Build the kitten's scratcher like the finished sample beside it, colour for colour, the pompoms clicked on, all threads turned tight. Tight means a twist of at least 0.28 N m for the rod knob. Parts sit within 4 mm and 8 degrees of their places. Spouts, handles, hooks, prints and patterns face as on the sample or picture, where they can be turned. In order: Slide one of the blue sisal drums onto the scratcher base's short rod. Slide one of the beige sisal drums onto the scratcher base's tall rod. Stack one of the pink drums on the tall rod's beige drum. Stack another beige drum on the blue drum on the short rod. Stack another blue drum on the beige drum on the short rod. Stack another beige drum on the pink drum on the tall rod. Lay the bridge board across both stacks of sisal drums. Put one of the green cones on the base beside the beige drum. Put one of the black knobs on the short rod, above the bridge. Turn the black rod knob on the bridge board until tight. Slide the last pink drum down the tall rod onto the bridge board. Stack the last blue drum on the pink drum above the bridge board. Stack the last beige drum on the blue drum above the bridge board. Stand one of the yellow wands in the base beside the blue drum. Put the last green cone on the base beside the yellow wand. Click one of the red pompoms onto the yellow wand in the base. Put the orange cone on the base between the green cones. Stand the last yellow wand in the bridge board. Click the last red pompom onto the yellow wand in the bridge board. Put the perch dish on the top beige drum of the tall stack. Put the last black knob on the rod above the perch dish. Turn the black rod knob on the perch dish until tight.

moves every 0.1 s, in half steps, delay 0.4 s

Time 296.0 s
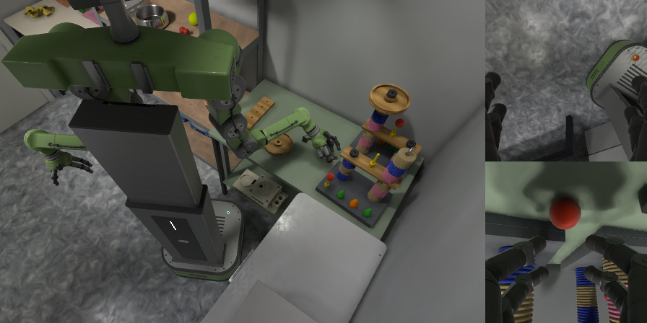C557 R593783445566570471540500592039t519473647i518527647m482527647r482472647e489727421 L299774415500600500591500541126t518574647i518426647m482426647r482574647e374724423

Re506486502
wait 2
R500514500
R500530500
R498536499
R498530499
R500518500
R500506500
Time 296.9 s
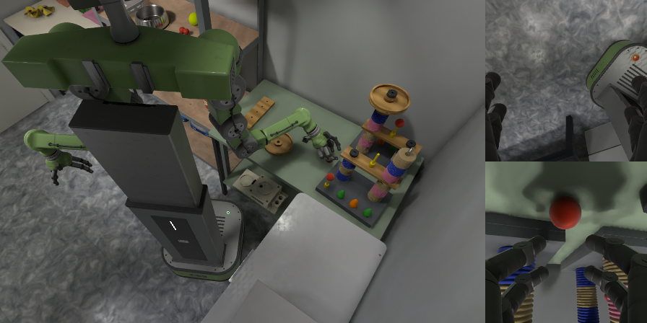C557 R594784445566570471540500592039t519473647i518527647m482527647r482472647e489727421 L299774415500600500591500541126t518574647i518426647m482426647r482574647e374724423

hold
hold
R500500497t500506500i500493500m500495500r500506500
R500502497t500511500i500489500m500489500r500511500
Rt500509498i500487497m500488497r500512497
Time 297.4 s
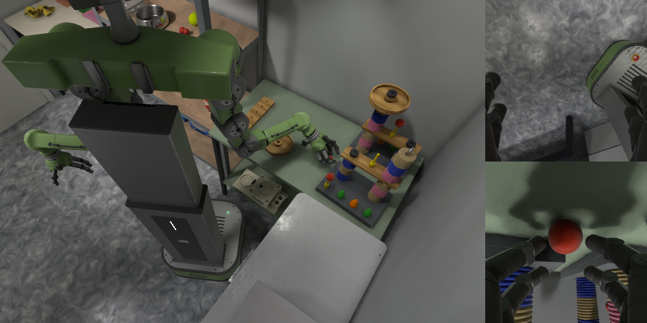C557 R594790445566569471540500592039t519473647i518527647m482527647r482472647e490727422 L299774415500600500591500541126t518574647i518426647m482426647r482574647e374724423

Rt500519492i500472488m500473489r500527489
R500502500t500530484i500458475m500464478r500537477
Rt500531483i500456473m500469480r500532479
R500496500t500532483i500456474m500474484r500527483
R500476500m500474484
R500454500t500531484
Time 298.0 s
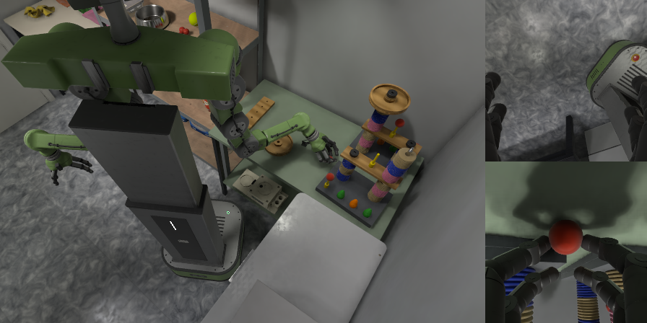C557 R594790445566570471540500592026t518479647i518521647m482511643r482489643e490727422 L299774415500600500591500541126t518574647i518426647m482426647r482574647e374724423

R498430499t500528485i500459475m500474484r500526483
R498412499t500525487i500461477m500477486r500523485
R497398497t500523489i500463480m500479488r500521488
R495394496t500522490i500465481m500481489r500519489
R494394492t500521491i500466483m500482490r500518490
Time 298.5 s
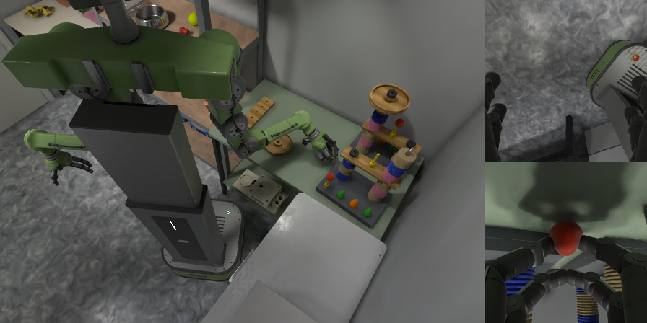C557 R594786445566570472540500592018t518484645i518518646m482505640r482495641e489727421 L299774416500600500591500541126t518574647i518426647m482426647r482574647e374724423

R490396487t500520491i500468484m500483491r500517491
R491396477i500469485m500484492r500516491
R496400465t501519492i500471486m500486493r500515492
R509410450t501518492i500472487m500487493r500513493
R522418437t500518493i500473488m500488494
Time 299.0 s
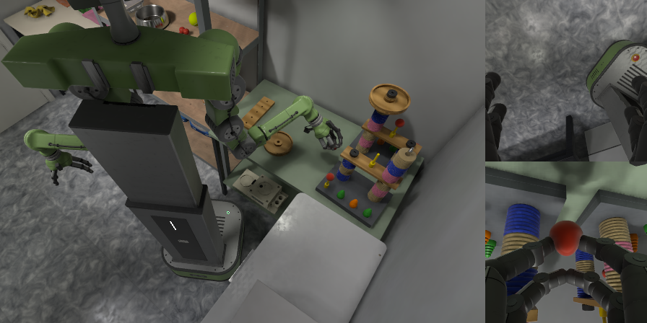C557 R593761444566570472539500592018t518483645i518518646m482505641r482495641e487727420 L299774415500600500591500541126t518574647i518426647m482426647r482574647e374724423

R536426431t500517493i500474488r500512494
R544432430m500489494r500511494
R551436431t500516493i499476489m500490495r500510495
R556436432i499476490
R557436436t500516494i499477490m500491496r500509496
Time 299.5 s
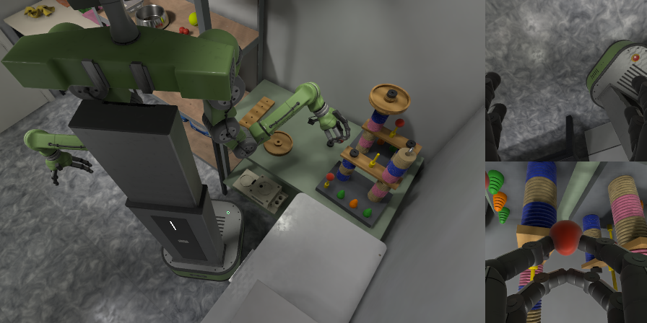C557 R593737434566570472539499592019t518483646i518518646m482505641r482495641e490725420 L299774415500600500591500541126t518574647i518426647m482426647r482574647e374724423

R559436437t500515494i499477490
R558442442
R554452449i499478491m500492496r500508496
R538480464t500514494i499479491
R523506480i499480492m500493497r500507497
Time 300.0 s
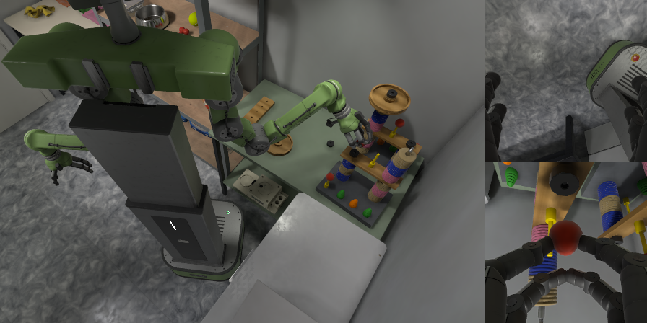C557 R606721417566570472540500592019t518483646i518518646m482506641r482494642e503720419 L299774415500600500591500541126t518574647i518426647m482426647r482574647e374724423

R507514492i499480492
hold
R497500500
hold
R498502499
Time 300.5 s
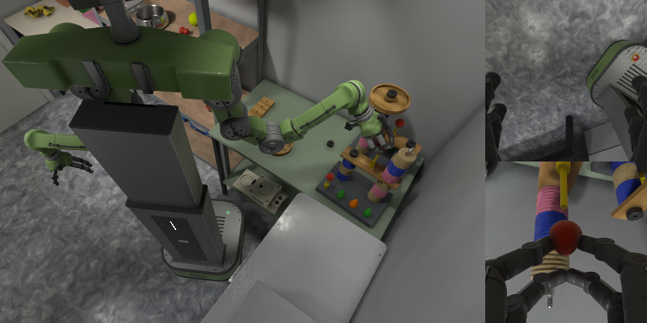C557 R618713406566570472540500592020t518482646i518518646m482506642r482494642e515715417 L299774415500600500591500541126t518574647i518426647m482426647r482574647e374724423

R498510499
R498522499
R497524500
R497520500
R497514500i499480492m500494497
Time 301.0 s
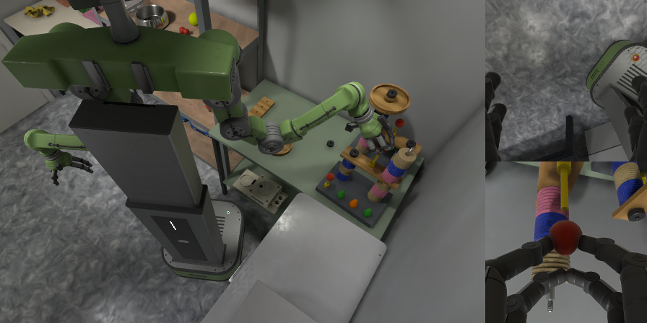C557 R618714406566570471540500592020t518482646i518518646m482506642r482494642e515715417 L299774415500600500591500541126t518574647i518426647m482426647r482574647e374724423

R498514499i499480492
R500512500i499480492
R500512500i499480492
R500510500i499480492m500493497
R500512500i499480492
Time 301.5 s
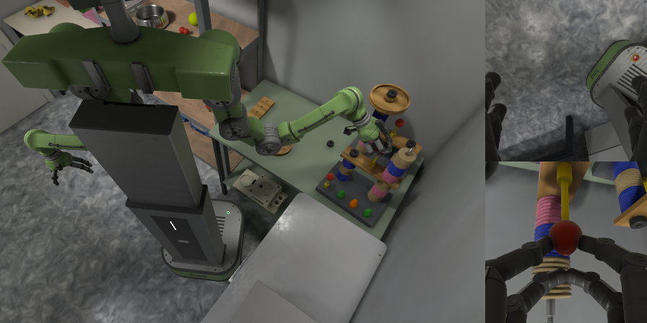C557 R618719406566570471540500592020t518482646i518518646m482506642r482494642e513717417 L299774415500600500591500541126t518574647i518426647m482426647r482574647e374724423

R500512500i498480492
R498514499i498480492
R498512499i498480492
Ri498480492
Ri498480492
